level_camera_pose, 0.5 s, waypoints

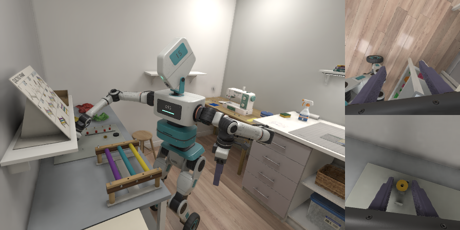R -696 681 999, -50 76 -41, -64 0 77, 44. L 249 535 656, 0 100 0, -42 0 -91, 80. Base. Camera 709, 2 35 94, 100 -7 0
R326670500450576459436500577044 L562634414500600500458500409080 B500500500

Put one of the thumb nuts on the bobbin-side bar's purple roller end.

R326670500450576459436500577017
